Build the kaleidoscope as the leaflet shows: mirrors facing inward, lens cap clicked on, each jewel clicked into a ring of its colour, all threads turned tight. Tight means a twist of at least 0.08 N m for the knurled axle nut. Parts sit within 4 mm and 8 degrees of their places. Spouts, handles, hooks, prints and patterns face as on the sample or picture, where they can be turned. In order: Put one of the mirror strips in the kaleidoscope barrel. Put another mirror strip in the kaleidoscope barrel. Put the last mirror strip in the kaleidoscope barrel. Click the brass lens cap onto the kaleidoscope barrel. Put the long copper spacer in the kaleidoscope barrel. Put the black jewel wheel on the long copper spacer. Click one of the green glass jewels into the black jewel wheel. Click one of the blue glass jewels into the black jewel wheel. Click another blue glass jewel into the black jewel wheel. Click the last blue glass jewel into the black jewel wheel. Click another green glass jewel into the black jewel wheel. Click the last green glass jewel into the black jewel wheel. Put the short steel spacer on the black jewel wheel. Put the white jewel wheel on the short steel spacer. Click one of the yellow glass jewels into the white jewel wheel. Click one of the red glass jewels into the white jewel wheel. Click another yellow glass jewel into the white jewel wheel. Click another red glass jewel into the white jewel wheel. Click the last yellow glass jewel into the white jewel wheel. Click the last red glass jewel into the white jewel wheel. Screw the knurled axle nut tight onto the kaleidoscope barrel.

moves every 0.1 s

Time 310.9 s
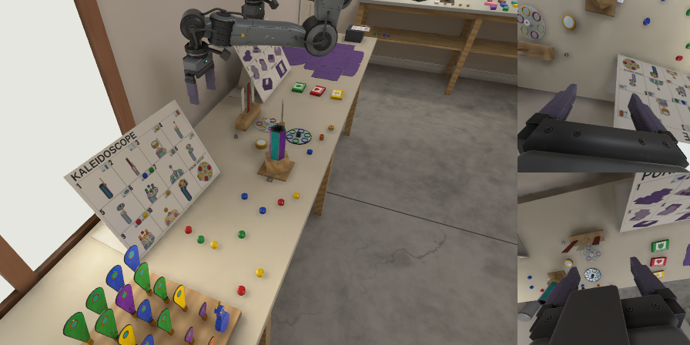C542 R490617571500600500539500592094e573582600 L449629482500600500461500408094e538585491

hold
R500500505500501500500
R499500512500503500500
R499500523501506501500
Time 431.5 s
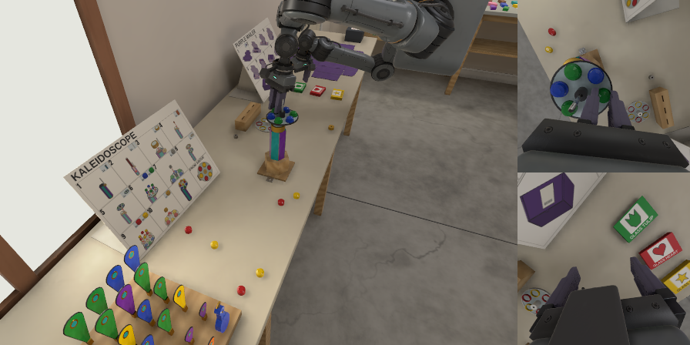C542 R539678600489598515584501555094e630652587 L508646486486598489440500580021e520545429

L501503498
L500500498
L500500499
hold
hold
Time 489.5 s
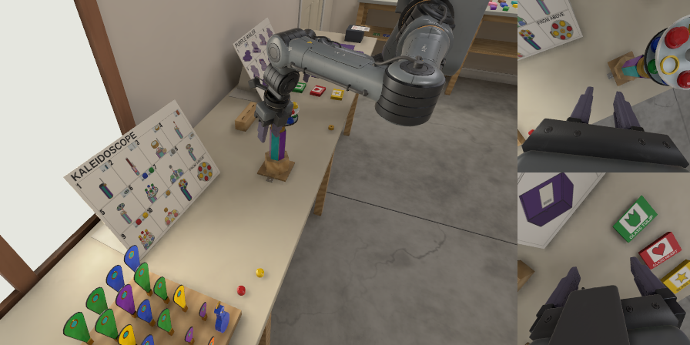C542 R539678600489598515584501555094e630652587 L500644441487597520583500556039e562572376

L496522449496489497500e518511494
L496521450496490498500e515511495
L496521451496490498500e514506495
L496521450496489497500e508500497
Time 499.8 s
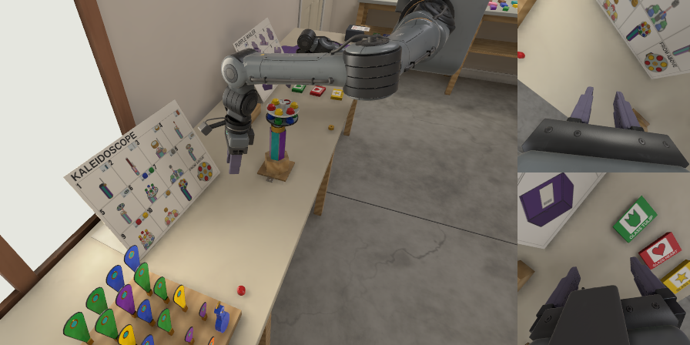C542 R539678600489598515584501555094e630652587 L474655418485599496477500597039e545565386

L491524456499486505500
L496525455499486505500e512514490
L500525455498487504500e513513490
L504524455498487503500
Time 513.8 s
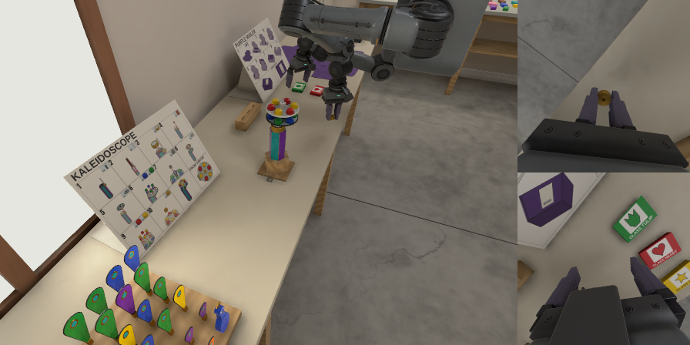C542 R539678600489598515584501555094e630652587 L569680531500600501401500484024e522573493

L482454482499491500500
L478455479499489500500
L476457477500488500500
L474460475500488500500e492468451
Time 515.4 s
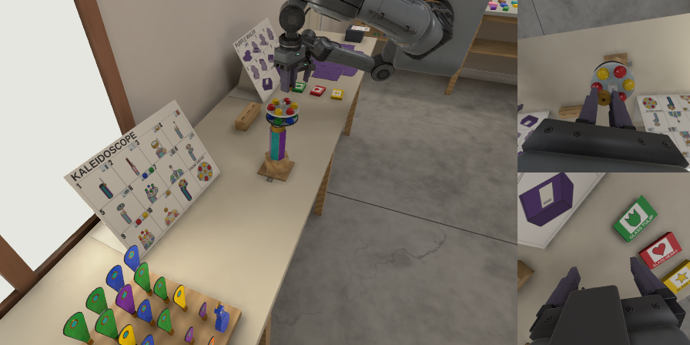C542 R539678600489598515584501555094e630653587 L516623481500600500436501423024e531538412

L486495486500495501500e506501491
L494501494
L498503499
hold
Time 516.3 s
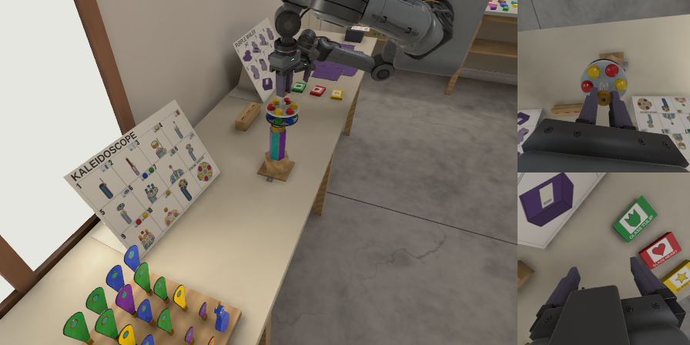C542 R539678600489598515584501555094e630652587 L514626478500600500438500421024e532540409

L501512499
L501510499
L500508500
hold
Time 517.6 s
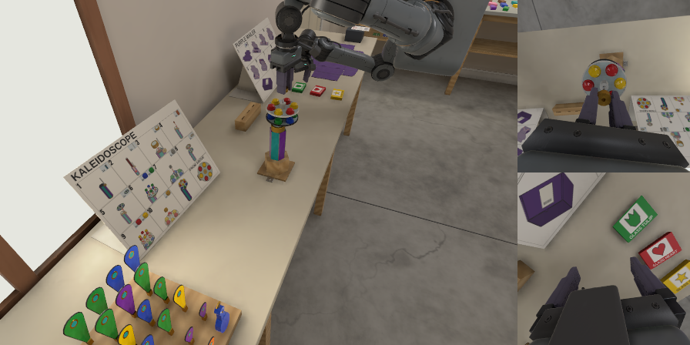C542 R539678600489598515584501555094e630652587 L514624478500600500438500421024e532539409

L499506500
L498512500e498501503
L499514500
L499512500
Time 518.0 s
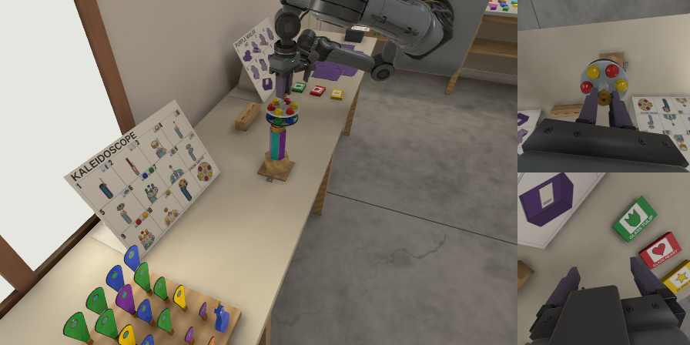C542 R539678600489598515584501555094e630652587 L514628478500600500438500421024e531540410

L500510499
L500507500
L500504500
hold
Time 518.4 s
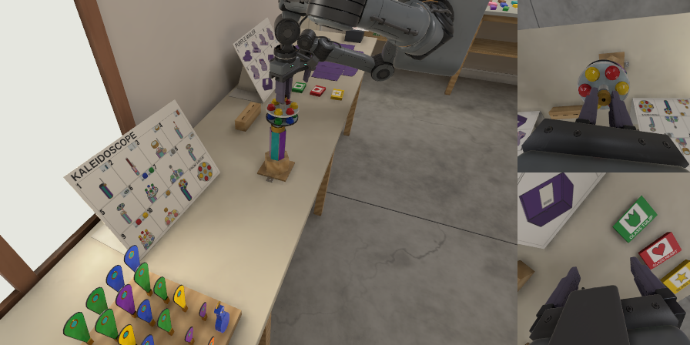C542 R539678600489598515584501555094e630652587 L514631478500600500438500421024e530542410

L500500500
hold
L500500500
L500502500
L500504500500503500500
L500503500500522500500
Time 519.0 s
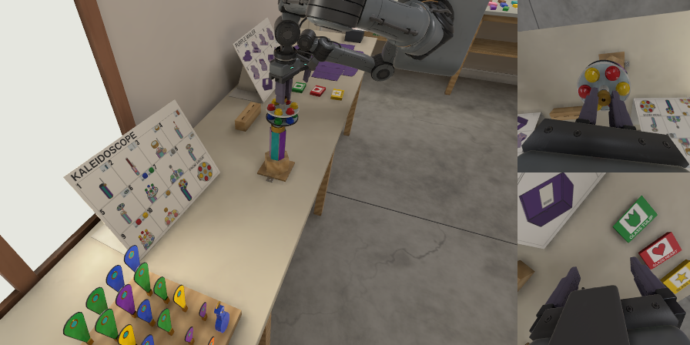C542 R539678600489598515584501555094e630652587 L514632478500600500433500426024e530542410

L500501500500543500500e501495502
L500501500500552500500
L500501500500553500500
L500501500500554500500
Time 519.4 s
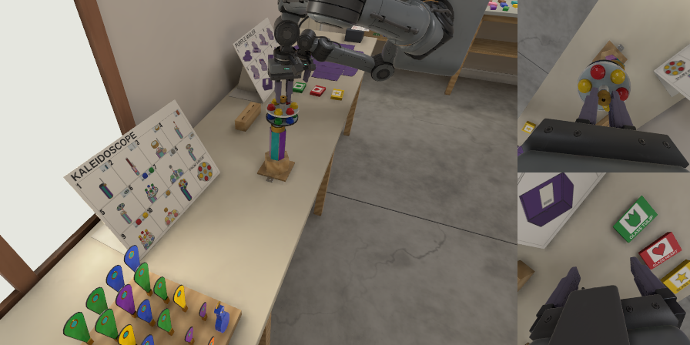C542 R539678600489598515584501555094e630652587 L513632478500600500400500494024e530541410

L500501500500554500500e501496502
L500501500500553500500
L500501499500553500500
L500501500500554500500e501495501
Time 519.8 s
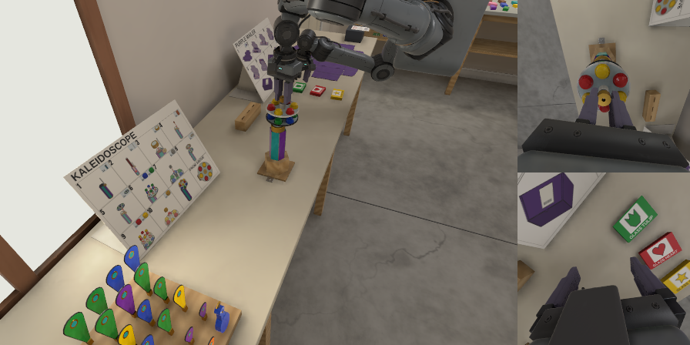C542 R539678600489598515584501555094e630653587 L513632478500600500428500569024e531540411

L501501500500554500500
L501501499500553500500
L500501499500553500500e502495501
L500501500500554500500
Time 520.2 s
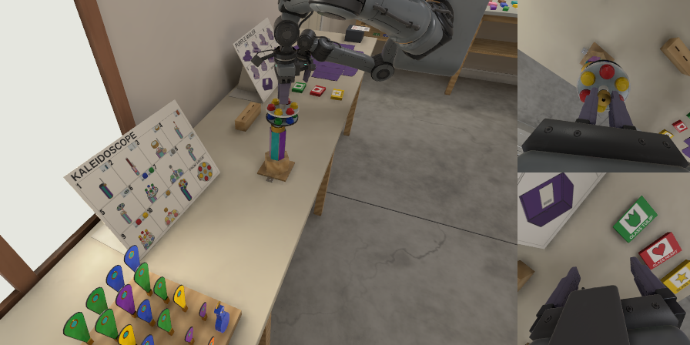C542 R539678600489598515584501555094e630653587 L513632479500600500501500600024e531537412

L501501500500554500500
L501501499500553500500
L500501499500553500500e499504497
L500501499500554500500
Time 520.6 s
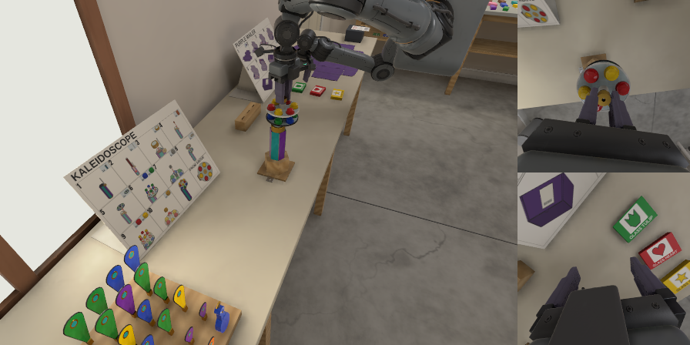C542 R539678600489598515584501555094e630652587 L513632478500600500566500575024e531537411

L500501500500554500500
L500501499500554500500
L500501499500553500500e502495502
L501501499500553500500
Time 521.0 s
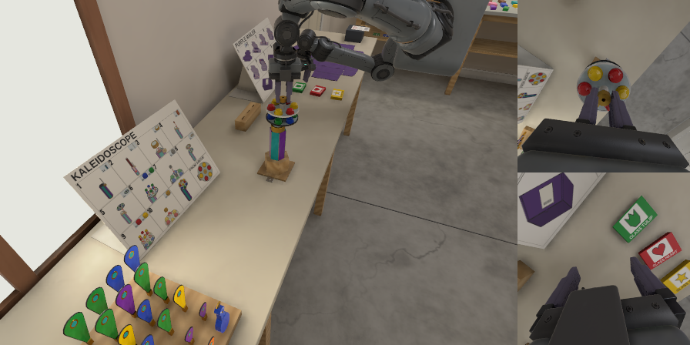C542 R539678600489598515584501555094e630653587 L513632479500600500600500492024e531537412

L501501499500554500500e498506500
L500501499500554500500
L500501499500553500500
L500501499500553500500
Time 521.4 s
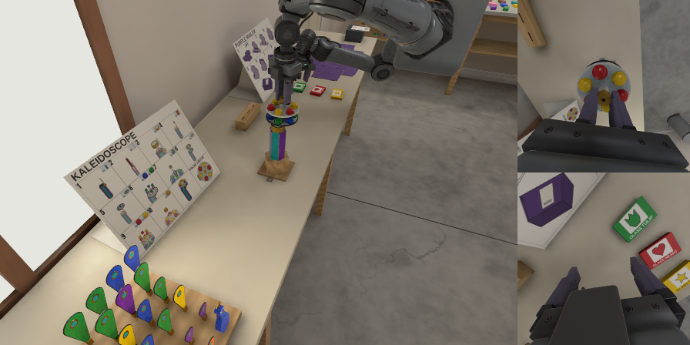C542 R539678600489598515584501555094e630652587 L514632478500600500562500422024e531538411

L500501499500550500510e501495503
L500501500499531500508
hold
L500501499500501500500
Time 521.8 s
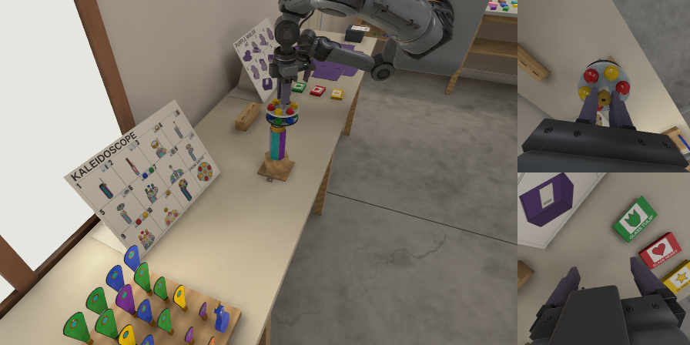C542 R539678600489598515584501555094e630652587 L514632479500600500529500404024e531536412

hold
L500500500500500500500
hold
hold
hold
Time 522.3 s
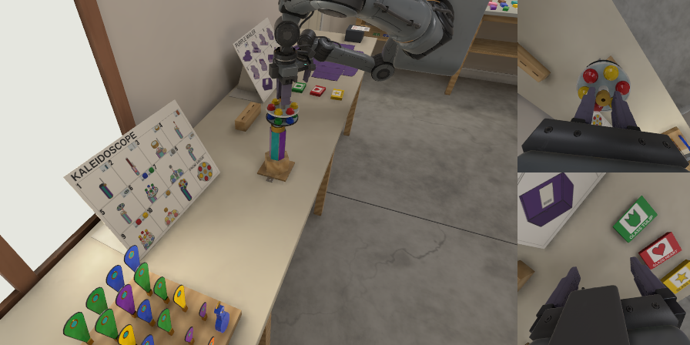C542 R539678600489598515584501555094e630652587 L514633478500600500528500404032e531536412

L500499500500478500500
L500499500500456500500
L500500500500449500500e499504500
L500501500500449500500
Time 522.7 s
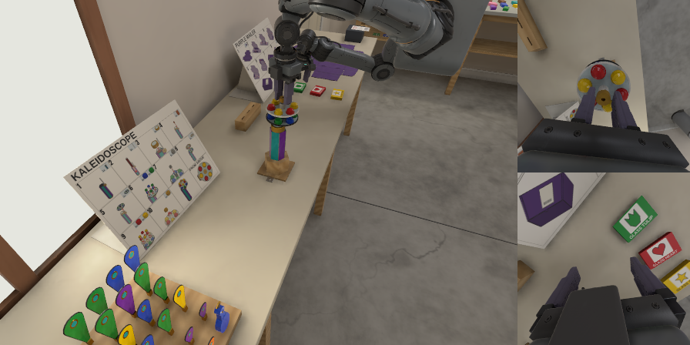C542 R539678600489598515584501555094e630652587 L514632478500600500566500425032e531538411

L500500500500449500500
L500500500500449500500e499502499
L500500500500449500500
L500500500500448500500
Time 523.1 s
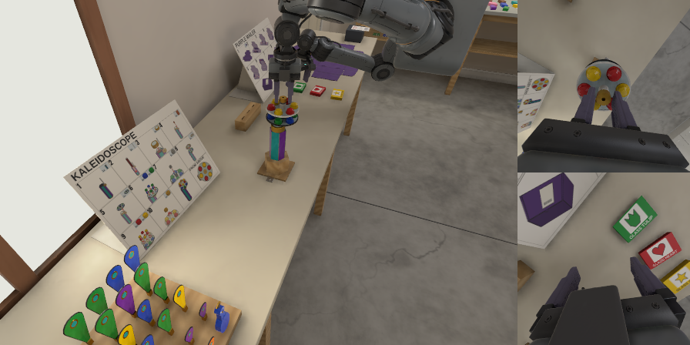C542 R539678600489598515584501555094e630652587 L514632478500600500600500502032e530539411

L500500500500448500500e500503499
L500500500500449500500
L500500500500449500500
L500500500500449500500e499502499
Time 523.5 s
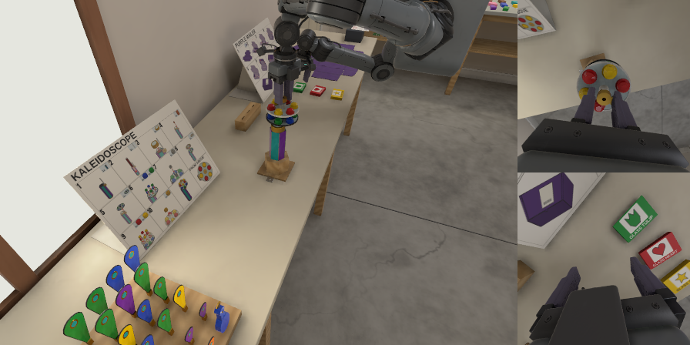C542 R539678600489598515584501555094e630653587 L514632478500600500569500573032e530541410

L500500500500449500500
L500500500500449500500
L500500500500449500500e500502500
L500500500500449500500
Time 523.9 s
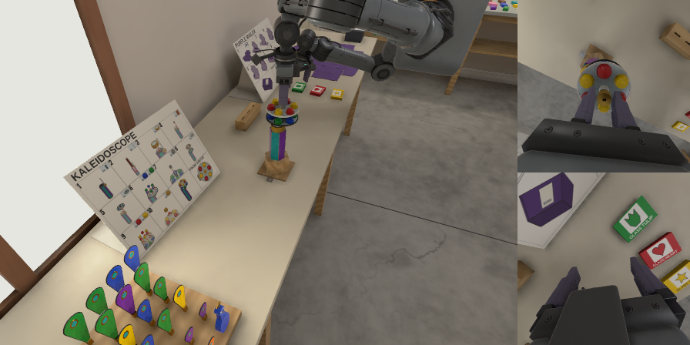C542 R539678600489598515584501555094e630652587 L514632478500600500497500600032e530542410

L500500500500449500500
L500500500500448500500
L500500500499448500500e499500500
L500500500499449500500
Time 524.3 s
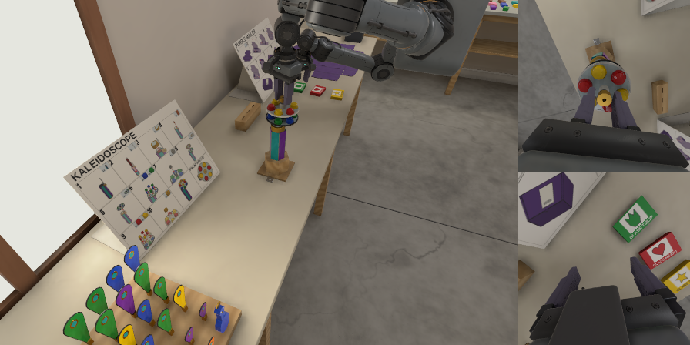C542 R539678600489598515584501555094e630652587 L514632478500600500427500569032e530544409

L500500500500449500500
L500500500500449500500e500501498
L500500500500449500500
L499500501500449500500e501494502
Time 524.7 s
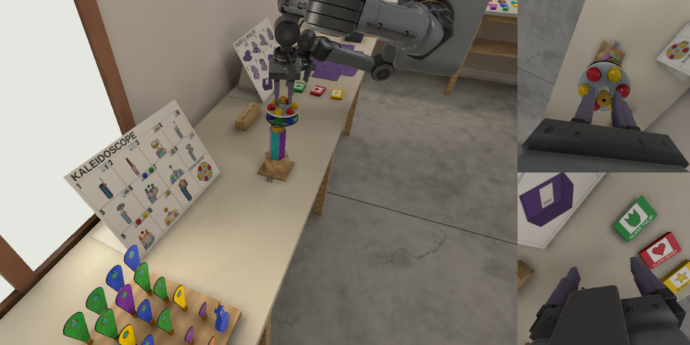C542 R539678600489598515584501555094e630652587 L514632478500600500400500497032e529545409

L500501500500449500500
L500500500500449500500e501497499
L500500500500448500500
L500499500500452500500
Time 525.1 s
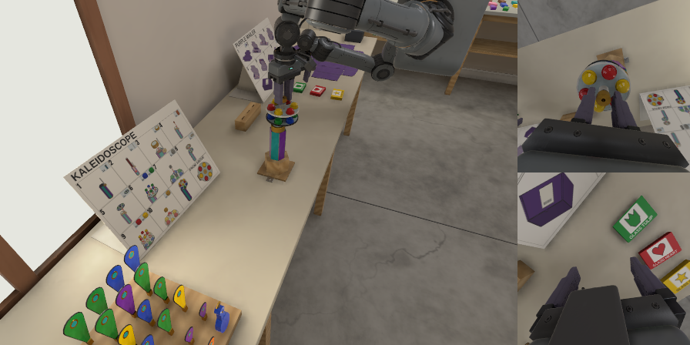C542 R539678600489598515584501555094e630652587 L514632478500600500431500427032e529544410

L500500500500471500500
L500500500500490500500
L500500500
L500500500500500500488
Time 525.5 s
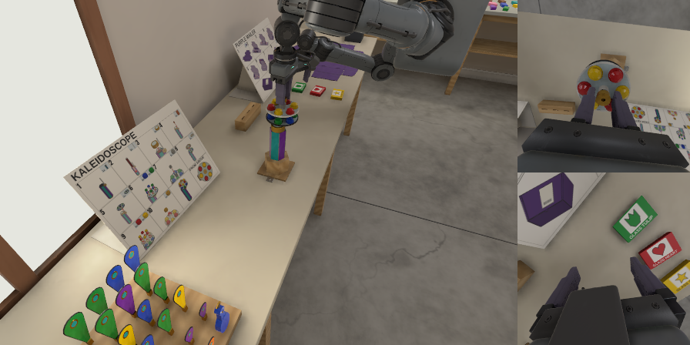C542 R539678600489598515584501555094e630652587 L514632478500600500453500412032e529545410

hold
hold
hold
hold
hold
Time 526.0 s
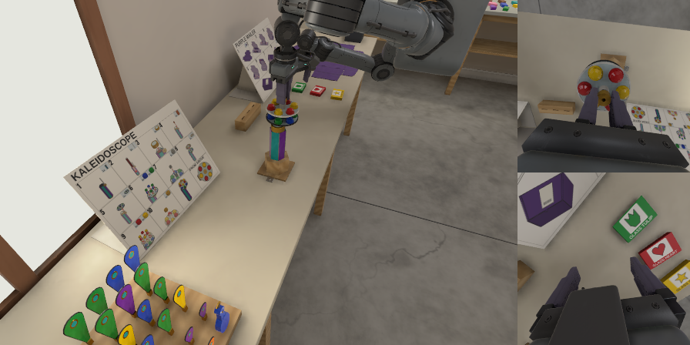C542 R539678600489598515584501555094e630652587 L514632478500600500453500412024e529545410

hold
hold
L500500500500522500500e501497500
L500500500500544500500
L500500499500551500500e502495500
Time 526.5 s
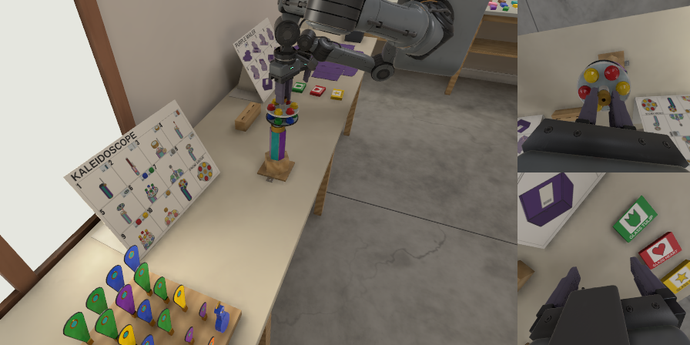C542 R539678600489598515584501555094e630652587 L514632478500600500427500432024e529544410

L500500500500551500500
L500500500500551500500
L500500500500551500500e501497501
L500500500500551500500
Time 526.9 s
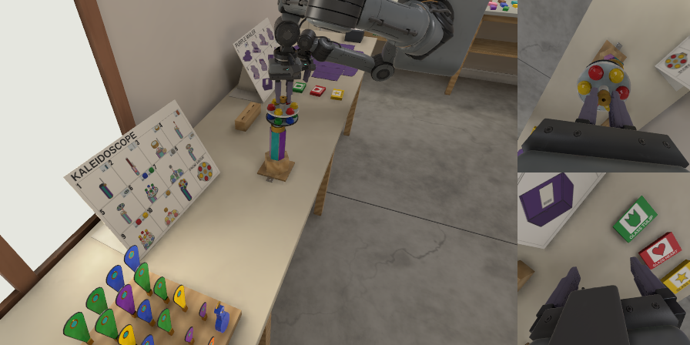C542 R539678600489598515584501555094e630653587 L514632478500600500400500503024e530542410

L500500500500552500500
L500500500500552500500e501496501
L500500499500551500500
L500500500500551500500
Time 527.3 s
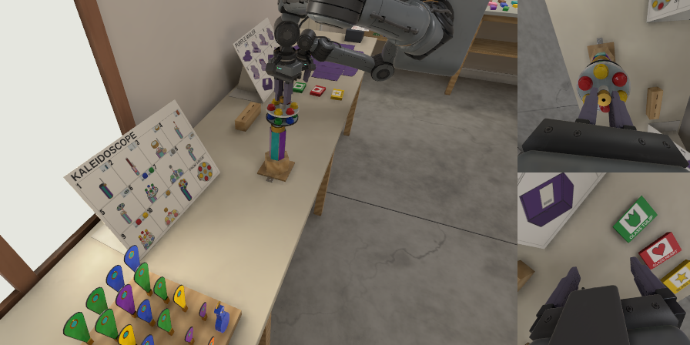C542 R539678600489598515584501555094e630652587 L513633478500600500432500573024e530541410

L500500500500551500500e501495502
L500500500500551500500
L501500499500551500500
L501500499500552500500e502494502
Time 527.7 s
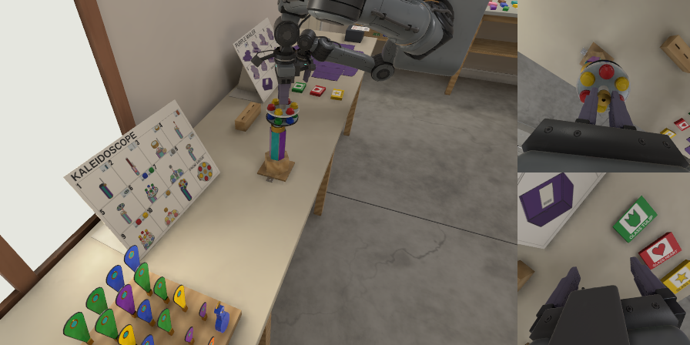C542 R539678600489598515584501555094e630652587 L514633478500600500503500600024e531540411

L500500500500552500500
L500500500500551500500
L500500499500551500500
L500500499500551500500e501496503
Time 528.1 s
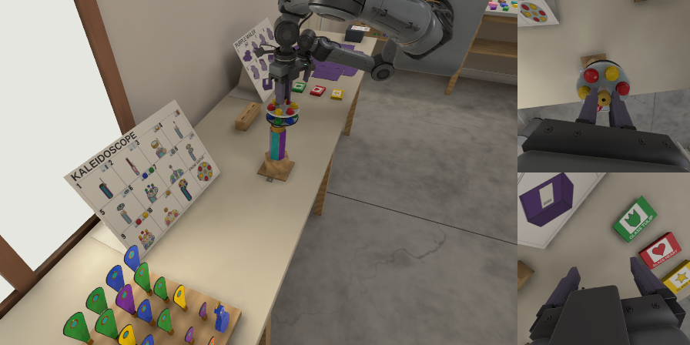C542 R539678600489598515584501555094e630652587 L514633478500600500573500568024e531538411

L500500499500551500500
L500500500500551500500
L500500500500551500500e498505500
L500500500500552500500
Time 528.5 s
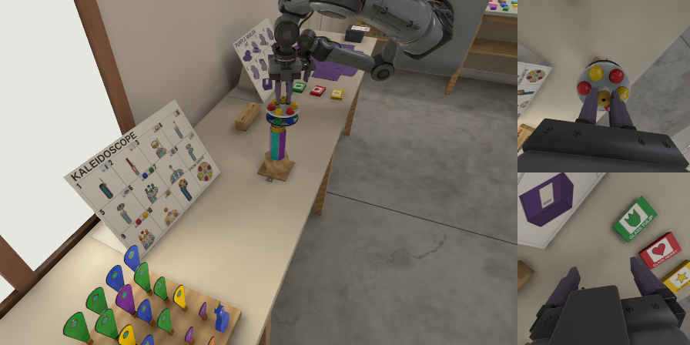C542 R539678600489598515584501555094e630652587 L514633479500600500600500506024e531538412

L500500499500551500500
L500500499500551500500
L500500499500551500500e502495502
L500500500500551500500
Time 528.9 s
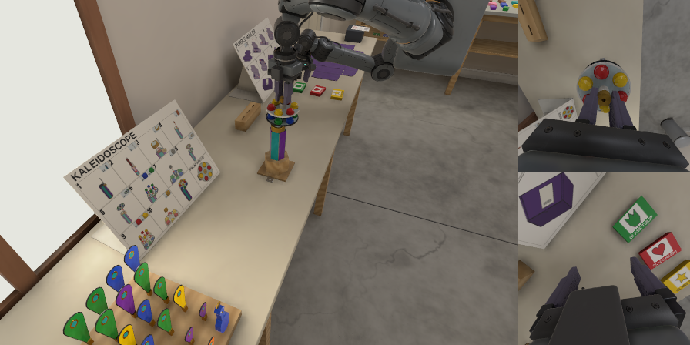C542 R539678600489598515584501555094e630653587 L514633478500600500575500434024e531537412

L500500500500548500510
L500500499500530500507
L500500499500510500500
hold
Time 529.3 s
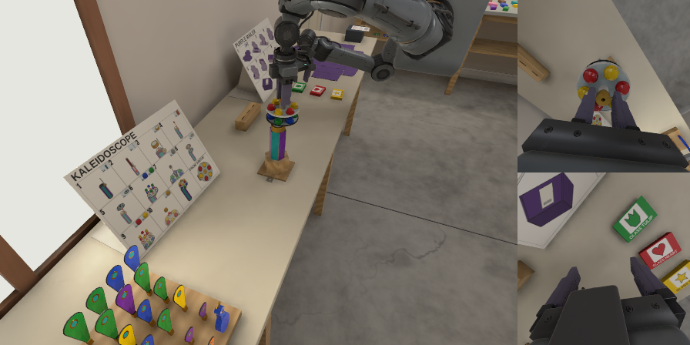C542 R539678600489598515584501555094e630653587 L514633478500600500529500404034e532536412

L500500500500496500500
L500500501500478500500e500498501
L500500501500459500500
L500500500500450500500
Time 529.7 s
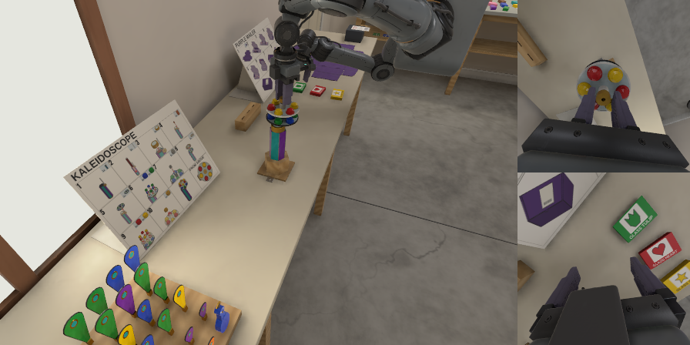C542 R539678600489598515584501555094e630652587 L514633478500600500558500418031e531536412

L500500499500449500500e499504498
L499500500500449500500
L499500501500449500500
L500500500500449500500e500503498
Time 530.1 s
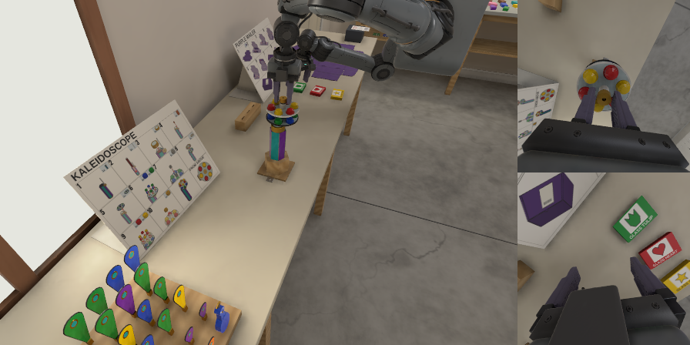C542 R539678600489598515584501555094e630652587 L513633478500600500599500483031e531539411

L500500500500448500500
L501500500500448500500
L500500500500449500500e499503501
L500500500500449500500
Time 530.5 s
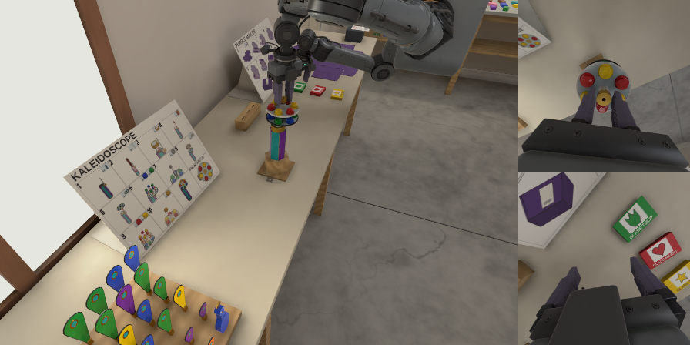C542 R539678600489598515584501555094e630652587 L514633478500600500581500558031e530540411

L500500500500449500500
L500500500499449500500e498503500
L500500500499449500500
L500500500500449500500e500501500
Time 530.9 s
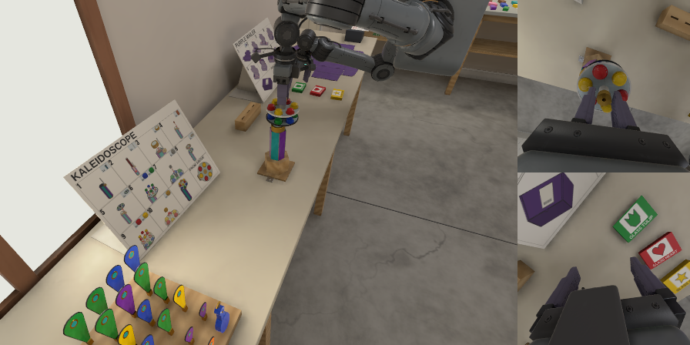C542 R539678600489598515584501555094e630652587 L514633478500600500517500599031e530542410

L500500500500452500500
L500500500500470500500
hold
hold
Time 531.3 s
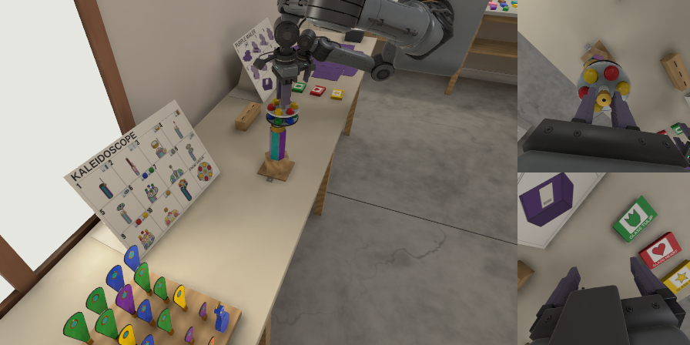C542 R539678600489598515584501555094e630652587 L514633478500600500471500596031e530543410

L500500500500500500489
hold
hold
hold
hold
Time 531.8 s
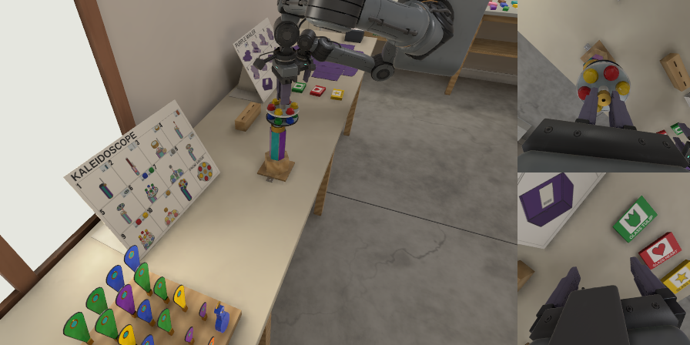C542 R539678600489598515584501555094e630652587 L514633478500600500471500596024e530543410

hold
hold
L500500500500500500495
hold
hold
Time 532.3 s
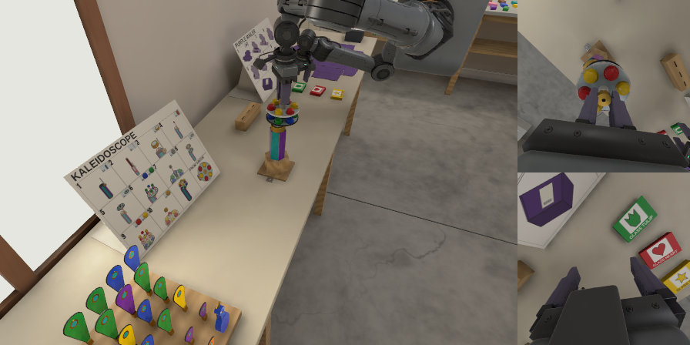C542 R539678600489598515584501555094e630652587 L514633478500600500471500596024e530543410

L500500499500522500500
L500500499500544500500e501496501
L500500500500551500500
L500500500500551500500
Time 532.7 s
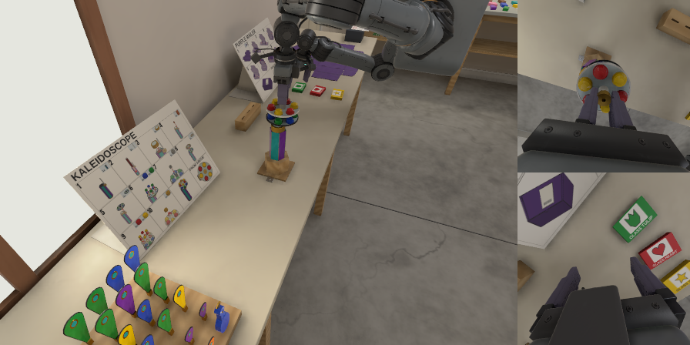C542 R539678600489598515584501555094e630652587 L514633479500600500523500597024e530542410

L500500499500551500500e502495500
L500500499500551500500
L500500500500552500500
L500500500500551500500e501496501
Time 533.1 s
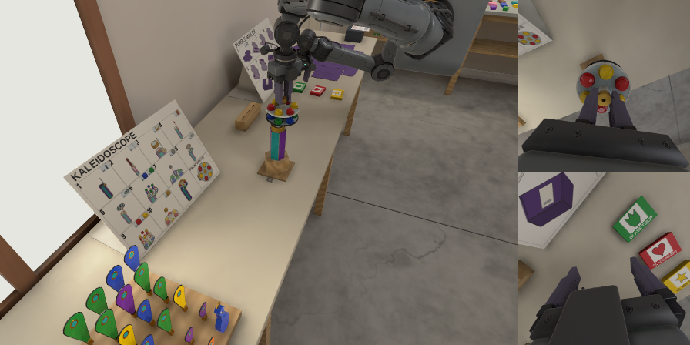C542 R539678600489598515584501555094e630652587 L514633479500600500590500544024e530540411

L500500499500551500500
L500500499500551500500
L500500499500551500500e502495500
L500500500500552500500
